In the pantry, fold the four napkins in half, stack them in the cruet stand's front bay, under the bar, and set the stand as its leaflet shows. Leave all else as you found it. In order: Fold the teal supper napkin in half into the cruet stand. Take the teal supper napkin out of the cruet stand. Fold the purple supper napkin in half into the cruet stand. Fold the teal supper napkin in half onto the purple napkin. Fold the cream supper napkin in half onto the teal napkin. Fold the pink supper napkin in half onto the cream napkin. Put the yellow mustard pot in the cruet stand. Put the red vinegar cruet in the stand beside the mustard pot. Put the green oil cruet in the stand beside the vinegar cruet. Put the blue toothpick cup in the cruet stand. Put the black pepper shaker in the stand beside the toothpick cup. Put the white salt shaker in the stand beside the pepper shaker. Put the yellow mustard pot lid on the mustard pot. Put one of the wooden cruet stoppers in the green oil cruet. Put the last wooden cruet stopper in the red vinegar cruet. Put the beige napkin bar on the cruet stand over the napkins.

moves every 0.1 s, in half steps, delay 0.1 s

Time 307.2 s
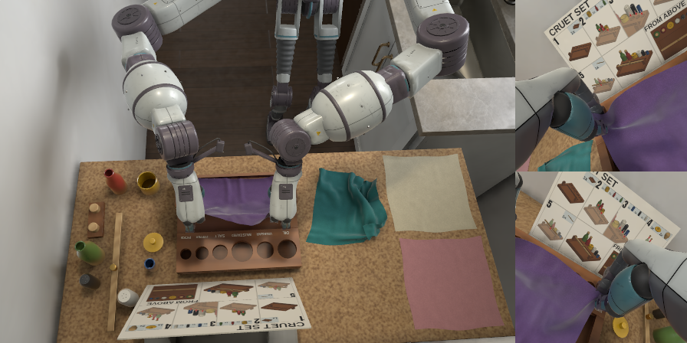C566 R463766329500600500506500400000t517546653i530559653m506562654e419734459 L521771332500600500494500600000t519449654i531436655m505438654e617695419

hold
hold
hold
hold
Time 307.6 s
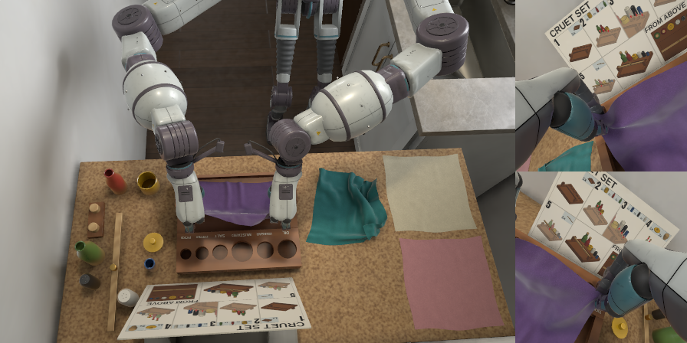C566 R463766329500600500505500400000t517546653i530559653m506562654e419734459 L521771332500600500494500600000t519449654i531436655m505438654e617695419

hold
R501500496e503492495 L499502496
R502504491 L500506494
R501510489 L500512498498500500500
R501522496498500500500 L501520506496500499500
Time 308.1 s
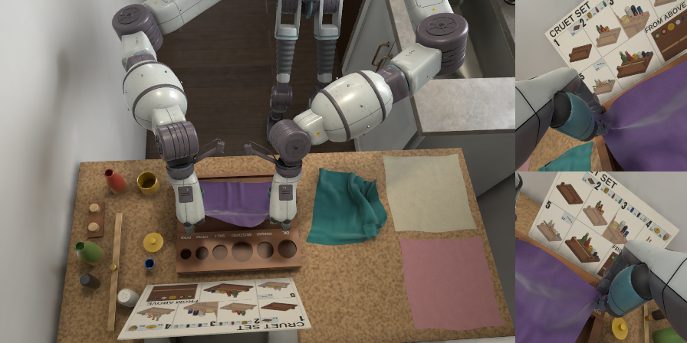C566 R463767328500600500505500400000t517546653i530559653m506562654e420733458 L521772331500600500494500600000t519449654i531436655m505438654e617696419

R498528509494500500500 L500524516492500500500
R497534528487500499500 L498526525487500499500e513492503
R496528540484500500500 L496520534485500500500e511486503
R496522549483500498500 L495514538483500498500e509484504
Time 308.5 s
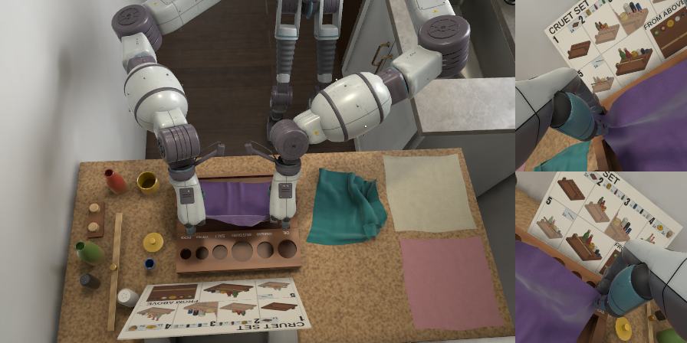C566 R463773331500600494506494400000t517546653i530559653m506562654e415737465 L521777335500600493494507600000t519449654i531436655m505438654e619695419

R496518550483500498500 L499512537483500498500e509490502
R496524549483500498500 L499516535485500500500e505488503
R498528548485500498500 L499522535485500500500e502494501
R497526544485500498500 L497520536485500498500
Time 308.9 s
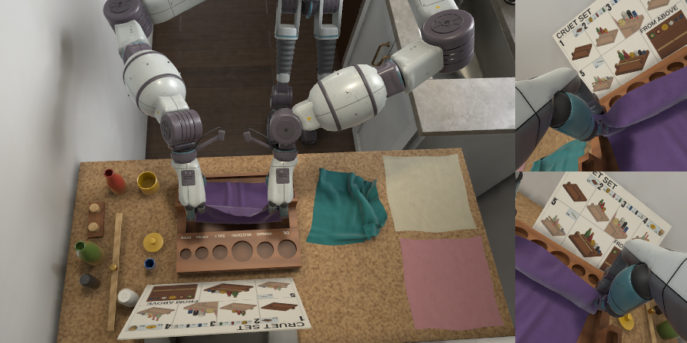C566 R462777340500598481505481402000t517546653i530559653m506562654e407738479 L521780342500598481494519598000t519450654i531436655m505438654e621692419

R497526544485500498500 L497522538485500498500
R497530546485500498500 L497524538485500498500
R497528544485500498500 L499522535485500500500e503520495
R497530544483500498500 L498524533485500498500
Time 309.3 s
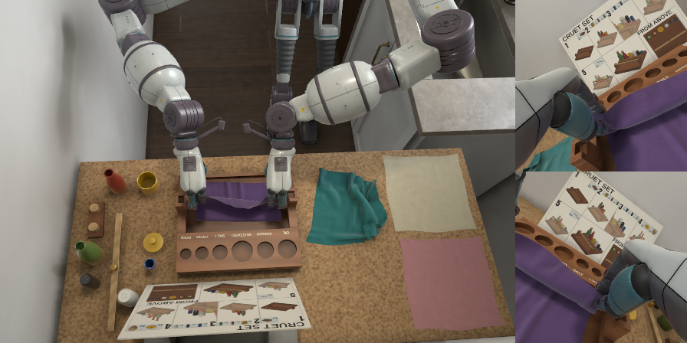C566 R462783349501595470505470405000t517546653i530559653m506562654e402738491 L520784350501595469495531595000t520450654i531436655m505438654e621694419

R496532542485500498500 L500526533485500498500
R496530540487500497500 L498526533485500500500
R497526536489500499500 L499524529489500499500
R499522529492500500500 L497520521493500498500e510550491
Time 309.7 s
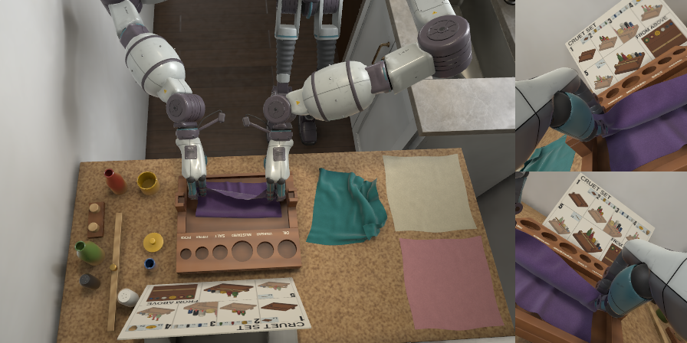C566 R461789358502592460505460409000t517546653i530558653m506562654e398737501 L520789356501591460495540591000t520450654i531436655m505438654e620698418

R501516518496500499500 L499512513496498499500e512556491
R501512510 L502514508498498500500e509544494
R501506504 L500506502498500500500e501518498
hold
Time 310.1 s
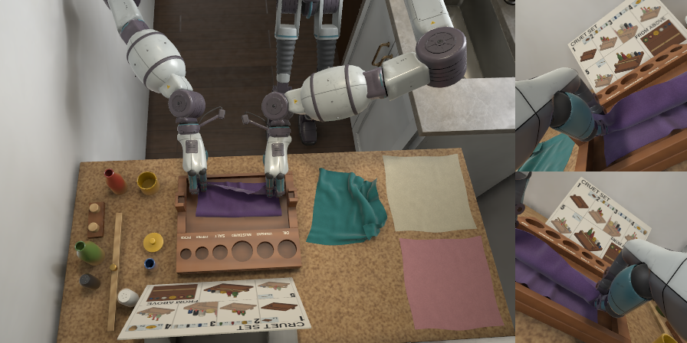C566 R462791361502590457505457410000t517546653i530558653m506562654e397736503 L520791359502590457495543590000t520450654i531436655m505438654e622706417

L499500502
hold
hold
R500500500
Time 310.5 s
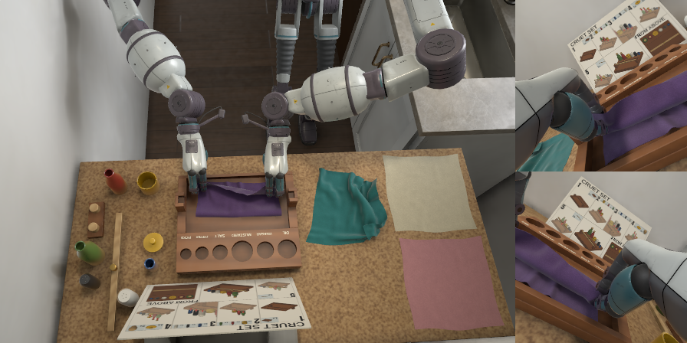C566 R462791361502590457505457410000t517546653i530558653m506562654e397736503 L520791359502590457495543590000t520450654i531436655m505438654e622706417

hold
R500498500
R499494496 L500496498502500500500
R499488490502500501500 L500492494504500499500
R500482484506500500500 L501486487506500500500
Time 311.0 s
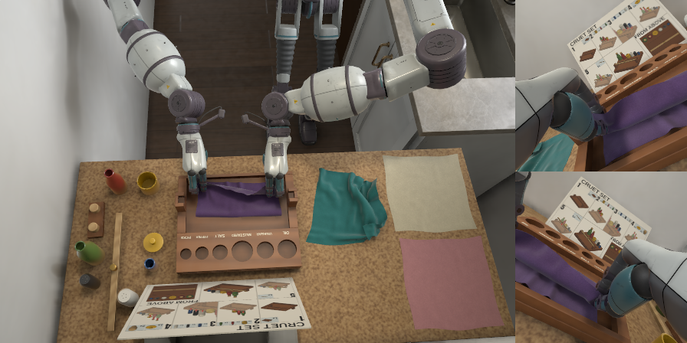C566 R461790360502591458505458410000t517546653i530558653m506562654e398736503 L520790358502591458495542590000t520450654i531436655m505438654e622706417

R500476477511498501500 L500482484511500501500
R501468471513500501500 L500476475513500501500
R501462465515500500500e513494455 L501474471515500500500
R502462460517500502500 L502472468517500502500
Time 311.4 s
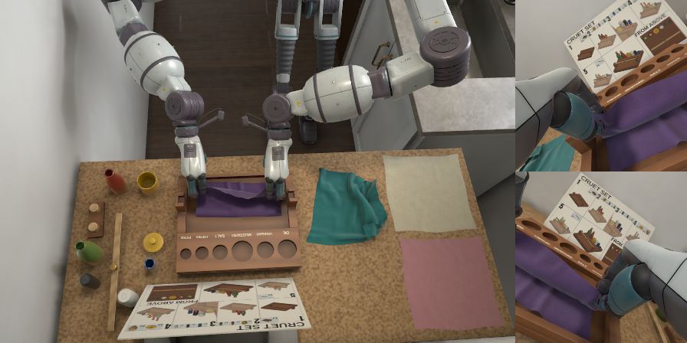C566 R461784355502594466505466406000t517546653i530558653m506562654e400736496 L519786354502594466495534594000t520450654i531436655m505438654e624704417

R502462458517498502500 L502472468517500502500e505482503
R504466458517500502500 L502474467515500502500
R503468456517500502500 L500474467515500502500
R503470456517500502500 L501476465516500500500
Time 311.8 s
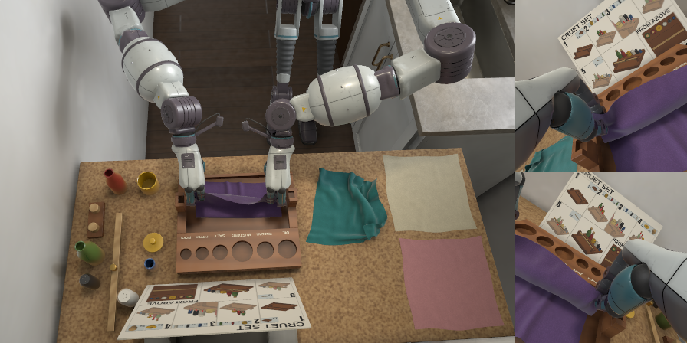C566 R462777347501598478506478403000t517546653i530558653m506562654e404736484 L520781348501597477494523597000t520450654i531436655m505438654e625702418

R503470454517500502500 L503478462515502500500
R504472451515500502500 L503478462515502502500e496494501
R504474451513500503500 L505478462515500502500
R504476451511500501500 L502478460513500501500
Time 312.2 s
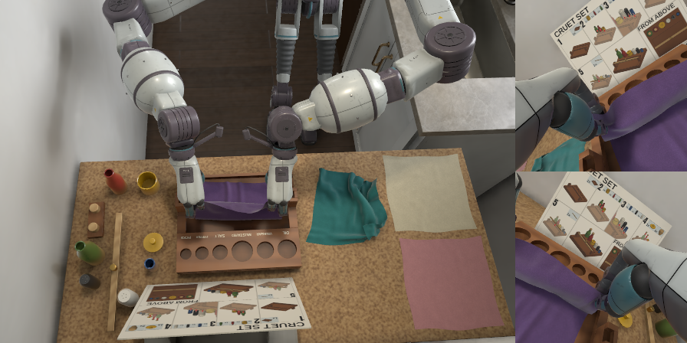C566 R462771337501599489506489401000t517546653i530559653m506562654e411735471 L520776340501599489495511599000t520450654i531436655m505438654e623700418

R503480454511500501500 L502486460511500501500
R504478451511500501500 L502482458511500501500
R505480453509500502500 L503482462509500502500
R504486460506500500500 L502486468506500500500
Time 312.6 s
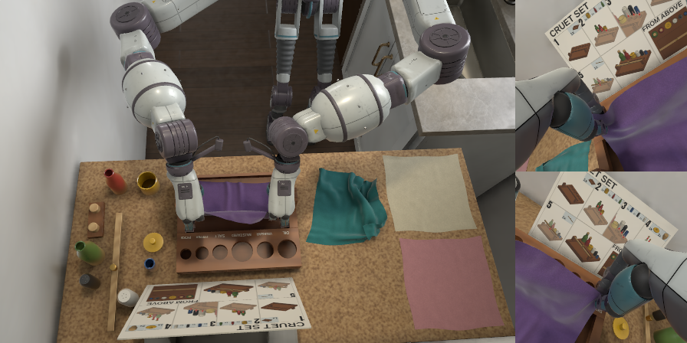C566 R463767328501600498506498400000t517546653i530559653m506562654e419734459 L521773332500600497495503600000t519449654i531436655m505438654e620703417

R500490469 L502490477504500501500e485498500
R499492480500502502500e514490480 L500494484
R499496490500502502500 L499496490500500500500
R501494496 L499494496500500500500
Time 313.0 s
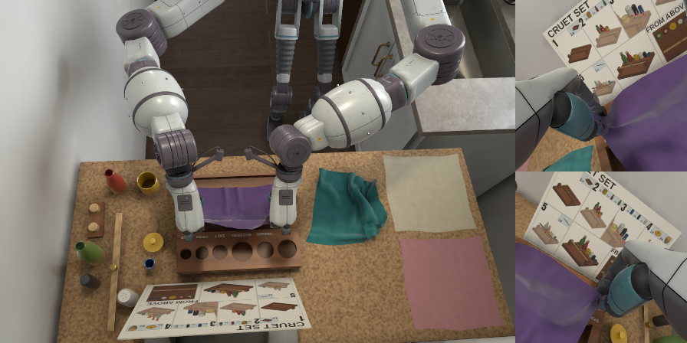C566 R463766323500600499506499400000t517546653i530559653m506562654e423733454 L521772328500600500495500600000t519449654i531436655m505438654e617703417

hold
hold
hold
hold
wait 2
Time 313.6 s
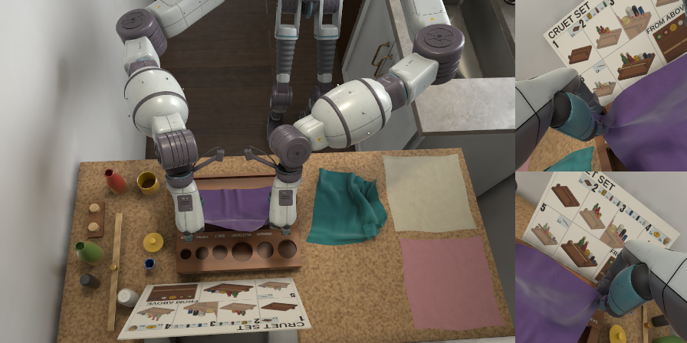C566 R463766323500600499506499400000t517546653i530559653m506562654e423733454 L521771328500600500495500600000t519449654i531436655m505438654e617703417

R500504500 L500504500
R500510500 L500510498
R498520500 L498520499
R498528500498500500500 L498526499498500500500
R497536505496500499500 L496534501494500500500
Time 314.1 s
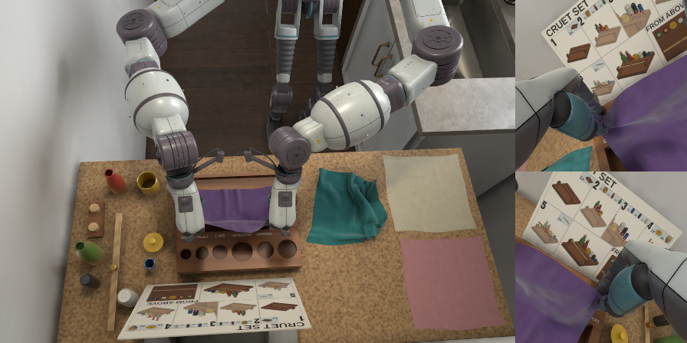C566 R463770323500600499506499400000t517546653i530559653m506562654e422734455 L521775328500600499495501600000t519449654i531436655m505438654e617705417

R497540511494500500500 L497538503491500498500
R494536524492500500500 L496532516489500499500e508506500
R497528536489500499500 L497522530487500499500e515494500
R495518545487500499500 L498512542487498499500e519484503
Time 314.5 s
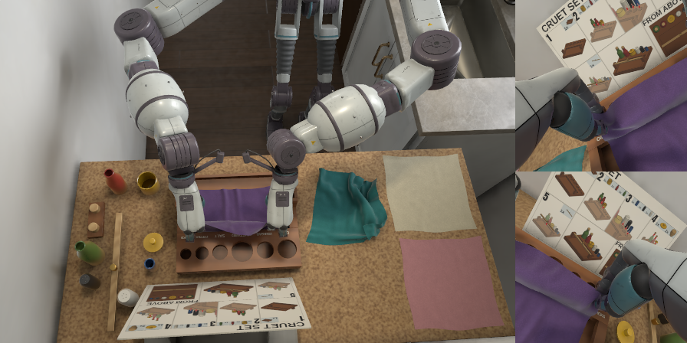C566 R462777327500600493506493400000t517546653i530559653m506562654e417738461 L520781331501600492495508600000t519449654i531436655m505438654e619706417

R498514550487500499500 L499512546487500499500
R496514549487500497500 L499512544485500500500
R496520549487500497500 L498514542485500500500
R497522546485500498500 L498516540485500498500
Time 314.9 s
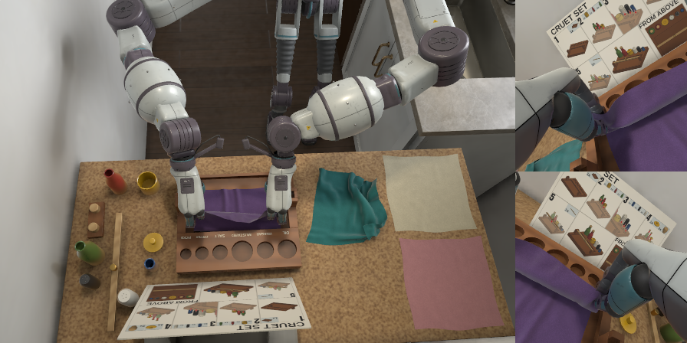C566 R462780337500599483506483402000t517546653i530558653m506562654e410739474 L520784340501598481495519598000t520449654i531436655m505438654e622705417

R497522546483500498500 L497516536483500498500e498494500
R497524544483500498500 L496516534483500498500
R496524542483500498500 L498516533485500498500
R496528540481500499500 L500520533485500498500
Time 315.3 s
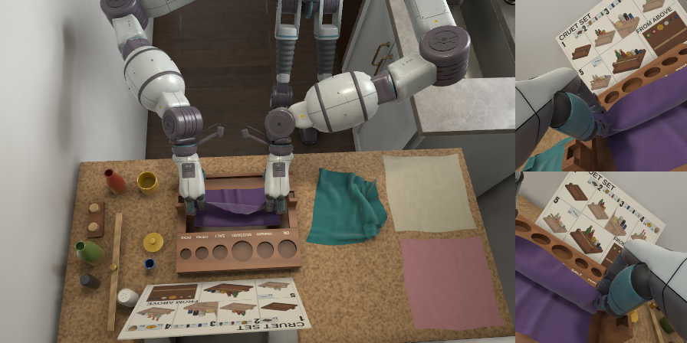C566 R461785345501596470505470405000t517546653i530558653m506562654e404740486 L519787347502595469495531595000t519450654i531436655m505438654e623704417

R496528540481500497500 L499522529484498500500
R498530542483500498500 L498522532484498500500e489508499
R498530540483500498500 L496522534485500498500
R497526536485500498500 L497520530487500497500
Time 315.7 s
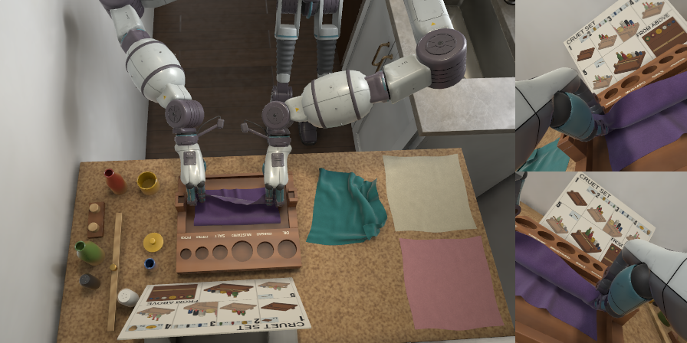C566 R461790353502591458505458409000t517546653i530558653m506562654e400740497 L519791353502591458495542591000t519450654i531436655m505438654e621706417

R497520528489500499500 L498518523489500499500e497530497
R499514519494500500500 L500512516492500500500e505534497
R501512512496498499500 L502510510496500499500e505534497
Re497492505 L501506504498500499500e504520499
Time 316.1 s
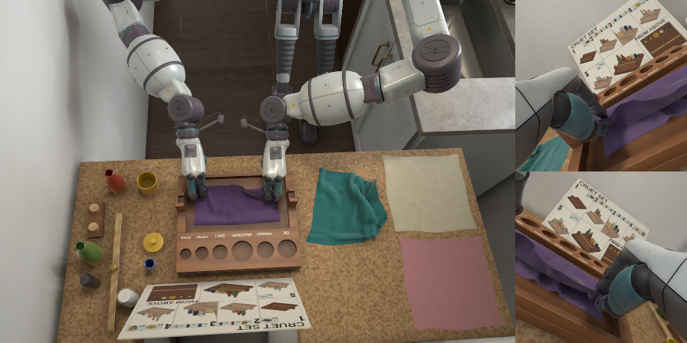C566 R461793358502588452506452412000t517546653i530558653m506562654e398739502 L519793357502588453495547588000t519450654i531436655m505438654e622712416

hold
hold
hold
hold
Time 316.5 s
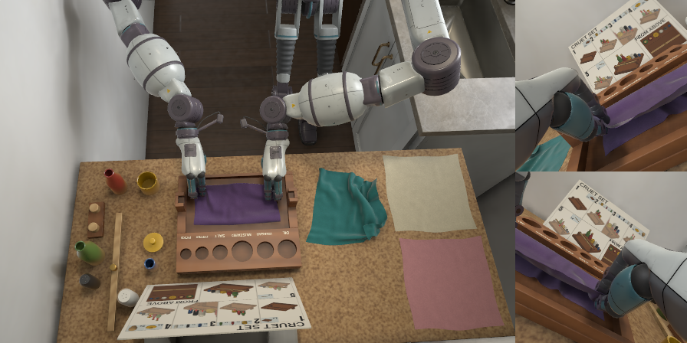C566 R461793358503588452506452412000t517546653i530558653m506562654e398738502 L519794357503588452495548588000t519450654i531436655m505438654e622713416

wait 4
Ri500494498
Rt505511497i500498499m500501499 Lt503490496i499507497m501501499
Rt505502499i500511503m500508500 Lt502501499i499497500m501493500
Rt504494500i500516502m500514501 Lt502510499i499486501m500486500
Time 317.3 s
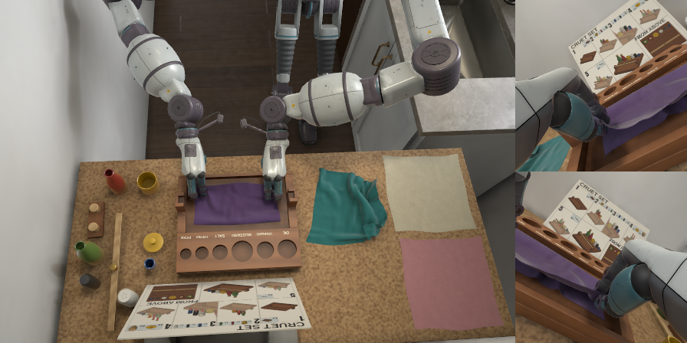C566 R461793358503588452506452412000t517546653i530559654m506564653e398738502 L519794357503588452495548588000t519450653i530436655m506436654e622713416

Rt504492500i500518501m500513501 Lt502512500i500486500m500486500
Li500489499
Li500497499
Rt500499500 Lt500501500
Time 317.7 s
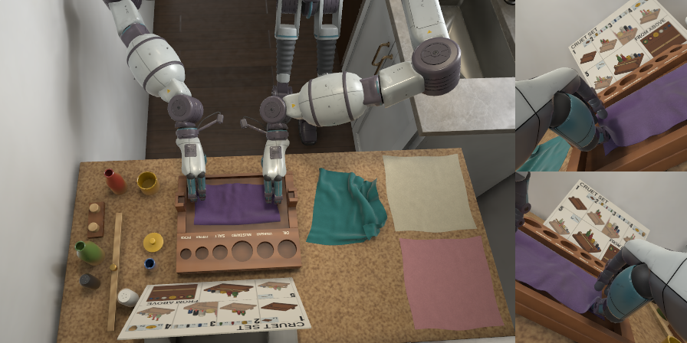C566 R461793358503588452506452412018t521539653i530577655m506577654e398738502 L519794357503588452495548588019t521462653i530422654m506423654e622713416

hold
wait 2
R500498502 L501500504
R500498506500502500500 L500498506
R499496511502502500500 L499496513502500500500
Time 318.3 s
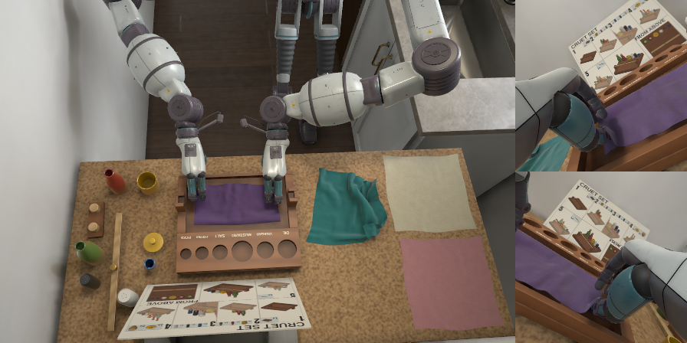C566 R461793358503588452505452412019t521538653i530577655m506577654e398738503 L519794357503588452495548588019t521462653i530423655m506423654e622713416

R500494515504500501500 L500492516
R499486519506500500500 L500490523504498501500
R499482521508500500500 L499486527509498502500
R499476521508500500500 L499482529511500501500e509480502
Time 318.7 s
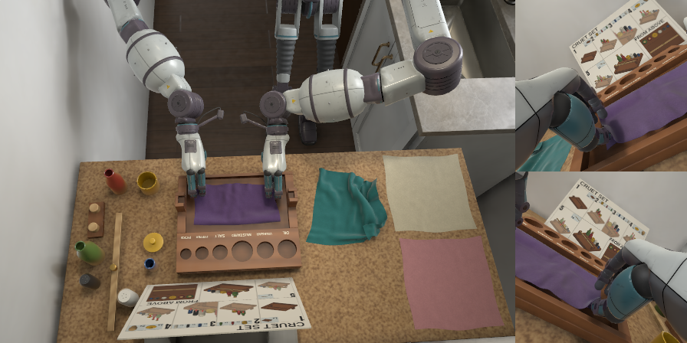C566 R460791362502590456505456410019t521538653i530577655m506577654e397735505 L518792362502589455494545589019t521462653i530423655m506423654e623712416

R501476518511500501500 L501476527510500499500
R498474517511500501500 L500474523512500499500
R500472515511500501500 L499472519512500499500
R499472513513500501500 L500470516513500501500
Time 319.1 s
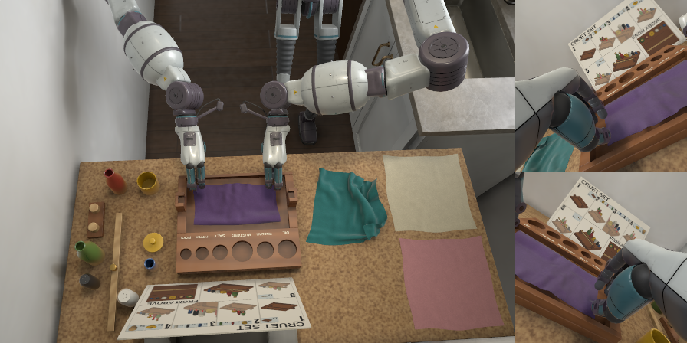C566 R460786366502593462505462408019t521538653i530577655m506577654e396732507 L518786367502593462494538593019t521462653i530423655m506422654e625708417

R501470512513500501500 L502468516511500501500
R501474510511500501500 L501470510509500502500e509476504
R501478506506498500500 L500476508508500500500e505480503
R501486504504498501500 L499482504e500488502
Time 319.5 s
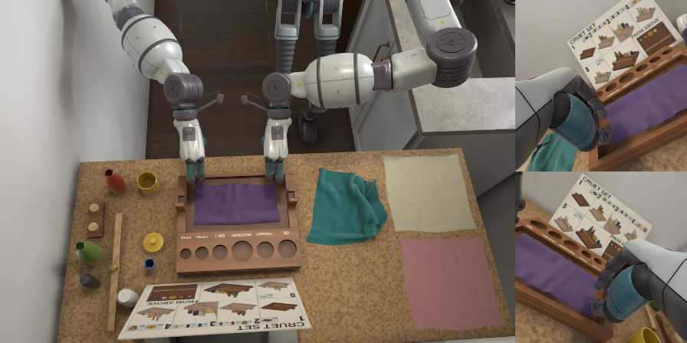C566 R461780369501595469505469405019t521538653i530577655m506577654e396731507 L518780370502595469494531595019t521462653i530423655m506422654e627704417

R500490502504500499500 L500490502504500499500
hold
hold
hold
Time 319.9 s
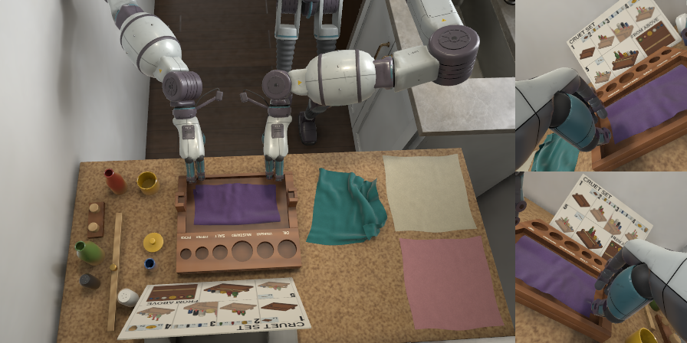C566 R461779369502596470505470405019t521538653i530577655m506577654e396730506 L519779371502596470494530595019t521462653i530423655m506422654e627703417

hold
R507496502502500501500t500497500i500503500m500503500 L506494500t500503500i500497500m500497500
R517490508t500494500i500506500m500506500 L515490502502502501500t500506500i500493500m500493500
R530480513504500501500t500491500i500509500m500509500 L528482503504504501500t500509500i500490500m500491500
R542474518507500502500t500490500i500510500m500510500 L539476507506506500500t500511500i500489500m500489500e552478510
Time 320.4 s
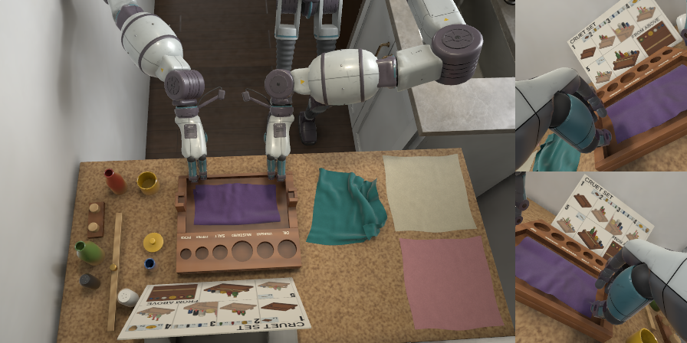C566 R464777370501596472505472404030t521533653i530583655m506583654e396731505 L521777371501596472496528596030t521467653i530416655m506416654e631703418

R562470524511498501500t500490500i500510500m500510500 L554470509510508499500t500510500i500491500m500490500e567476514
R577470526513498501500 L566470510513510501500i500494500e585478520
R588480523515498502500 L578480505513510501500m500497500e595484523
R593488516515498502500 L582488500513510501500e596488527
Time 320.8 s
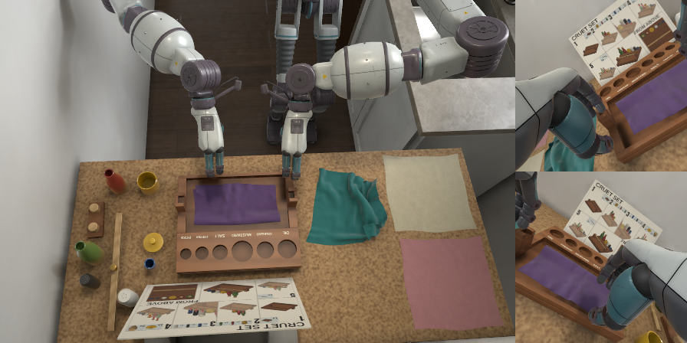C566 R479771375501598480506480402049t521524653i530593655m506593654e399733497 L534771373500598478502522598049t521476653i530407655m506407654e648697422

R594502513515498502500 L582502498515510500500e592500528
R594500511513500501500 L579498494515510500500e590500531
R594504511515500500500 L579502494514512499500e585502532
R594504511515500502500 L580502492514512499500e581502535
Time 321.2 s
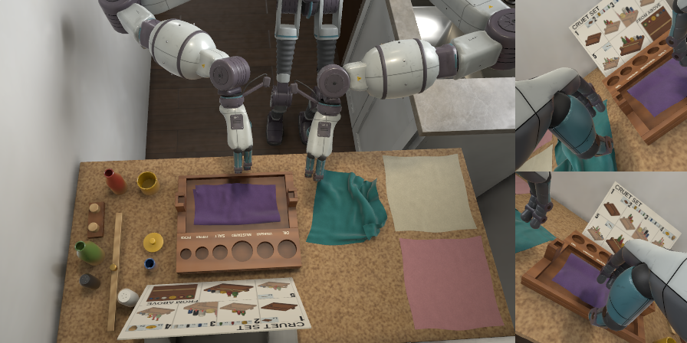C566 R498772378501599490507490401049t521523653i530593655m506593654e406738480 L551772373499599488510512599050t521477653i530407655m506406654e666698428

R593502509513498503500 L580502492514510499500e577502536
R595506509513498501500 L582504491514510499500e571502538
R593506507513500501500 L580506492512510499500e568504539
R593508507513500501500 L579506492512510499500
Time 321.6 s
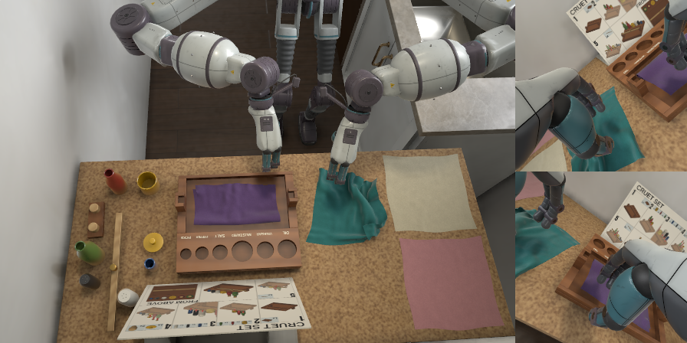C566 R518773380500600499507499400049t521523653i530593655m506593654e418742463 L568772371500600497517503598050t521477653i530407655m506406654e681698436

R595508507511500501500 L579510494512510497500
R594508505511498501500 L581508494512510497500
R594510503509498502500e572510426 L580510496512510497500e553504540
R592516504509500502500e574510432 L578516497510510499500e549504539
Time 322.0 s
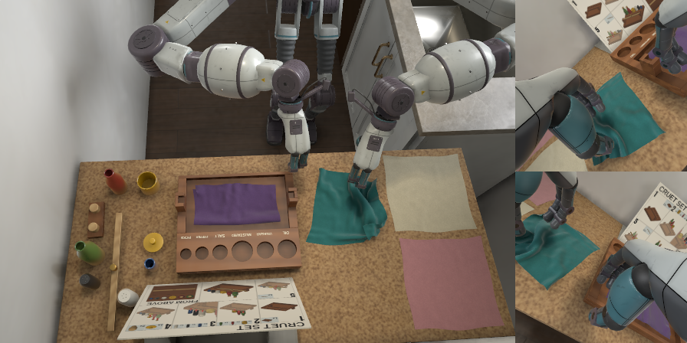C566 R538775381499600507508507401049t521523653i530593655m506593654e432745447 L585775371502600506525494597050t521477653i530407655m506406654e693700444

R588528505506500500500e572518443 L572528498508510498500
R581538502506500500500e565522455 L564538498506508499500
R565546502 L548548502506506499500
R549538500502500500500 L535538499
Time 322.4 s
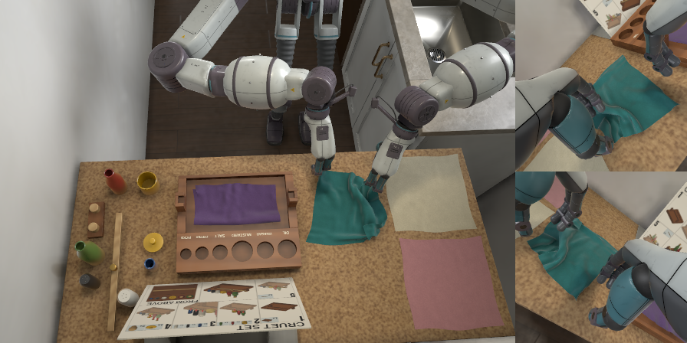C566 R555782382498599511508511401049t521523653i530593655m506593654e446750437 L598782371503599511531489595050t521477653i530407655m506406654e701704451

R533528500 L522528498502502500500
R521518501502500500500 L515518500
L506508500
hold
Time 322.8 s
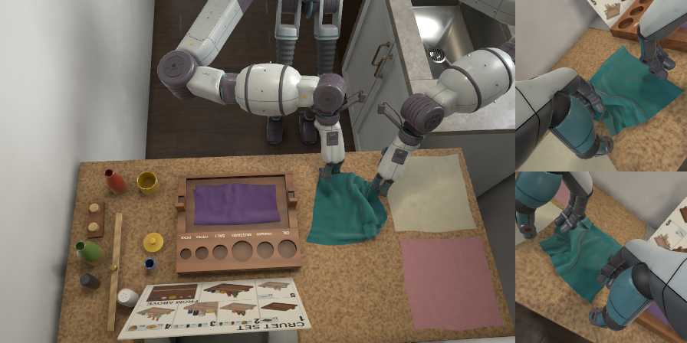C566 R560787382498599513507513401049t521523653i530593655m506593654e451752434 L602786371503599511532488594050t521477653i530407655m506406654e703707452

hold
hold
R500522500 L500522502
R501544498498500499500 L501544504500500498500e499514496
R501558498 L501560506e494520491
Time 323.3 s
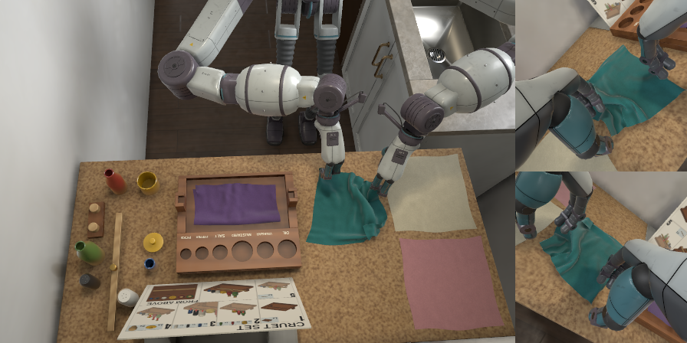C566 R560789382499599512508512401049t521523653i530593655m506593654e450755436 L602789371503599511531488594050t521477653i530407655m506406654e703708452

R501550496 L499552504
R500534498 L499534502
hold
hold
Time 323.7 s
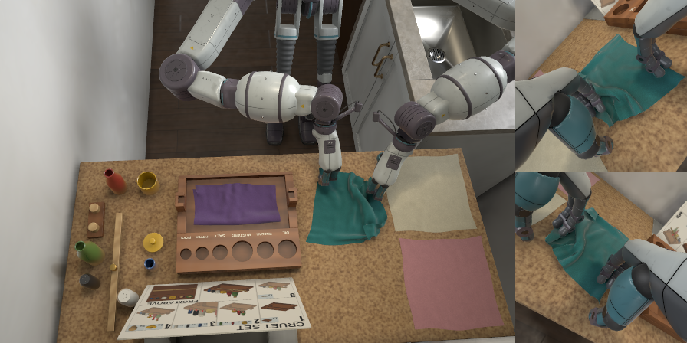C566 R560798381499599511508511401049t521523653i530593655m506593654e450758437 L602798372504599511531488594050t521477653i530407655m506406654e703711451

hold
hold
hold
R500502500 L500502500
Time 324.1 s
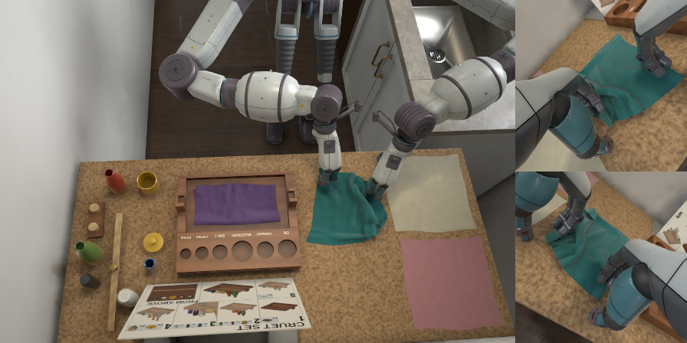C566 R560798381499599511508511401049t521523653i530593655m506593654e450758437 L602798372504599511531488594050t521477653i530407655m506406654e703711451

R500502502 L500504502
R500504502
L500502500
L500502500
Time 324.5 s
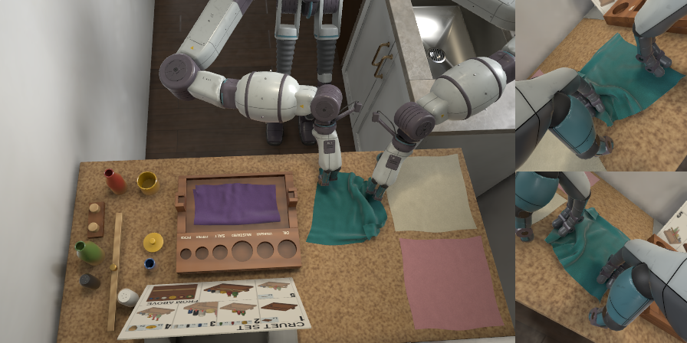C566 R560799382499599511508511401049t521523653i530593655m506593654e450759437 L602799372504599511531488594050t521477653i530407655m506406654e703712451

R500502500
L500502500
hold
hold
hold
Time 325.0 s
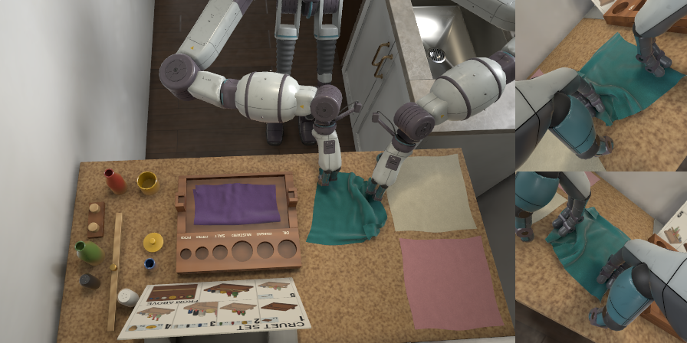C566 R560799382499599511508511401049t521523653i530593655m506593654e450759437 L602799372504599511531488594050t521477653i530407655m506406654e703712451

R500502500 L500502500
R500506500 L500506500
R500508500 L500508500
R500506500 L500506500
L500504500
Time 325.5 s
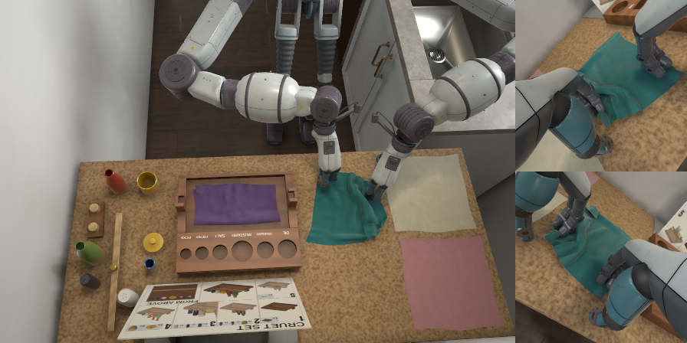C566 R560800382499599511508511401049t521523653i530593655m506593654e450759437 L602800372504599511531488594050t521477653i530407655m506406654e703713451

R500502500 L500504502
R500502500 L500504502
R500504500
L500502500
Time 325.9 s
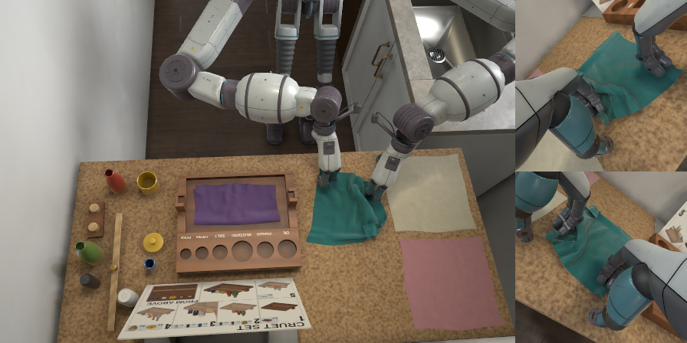C566 R560801382499599511508511401049t521523653i530593655m506593654e450760438 L602801372504599511531488594050t521477653i530407655m506406654e703713451

R500504500 L500504500
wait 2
R498502500
R497502503 L503504505
R493502506502498500500 L505504511
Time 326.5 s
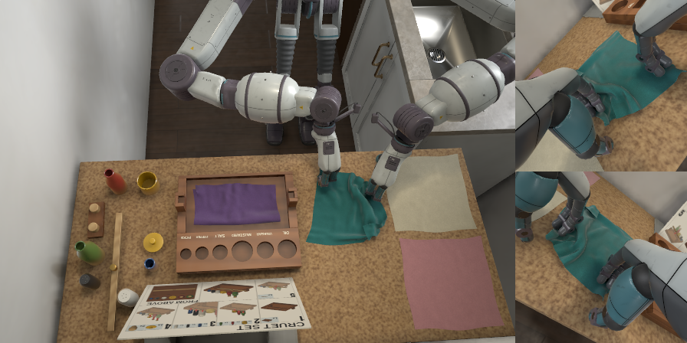C566 R559801382499599511508511401050t521523653i530593655m506593654e450760438 L602801372504599511531489594050t521477653i530406655m506406654e703713451

R488502509 L507502519502498500500
R482502511502498500500 L510502524
R477502516502496500500 L513502534502496500500i500503500
R474500519502494501500 L514502540i500504500
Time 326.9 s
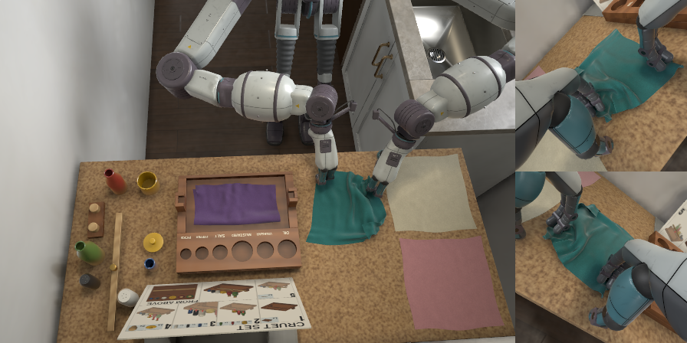C566 R556801384500599511510511401050t521523653i530594655m506593654e446760440 L604801377504599511530488595051t521477653i530405655m506406654e706714454

R475500523502494501500 L511500545502496500500
R477500524502496500500 L509500543502496500500
R480500526500496500500 L503500543502496500500i500502500
R480500528500494500500 L501498543
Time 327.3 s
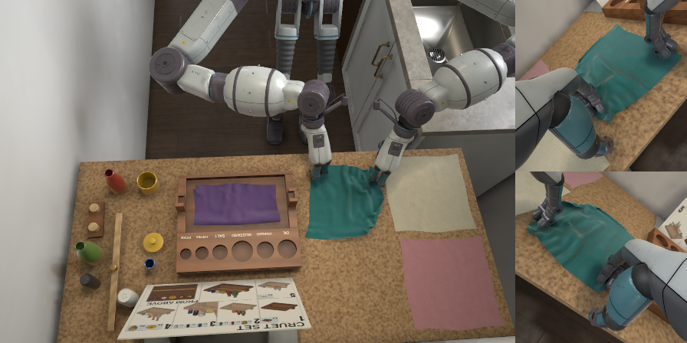C566 R552801389499599512513512402050t521523653i530593655m506593654e440759445 L606801386503599512527488596049t521477653i530408655m506406654e710715459

R482500527500494502500 L499498544500498500500
R485500529502494501500 L499500544500496500500i500499500
R485502531502494500500 L499502544502496500500
R487502530500494500500 L497502544502496500500
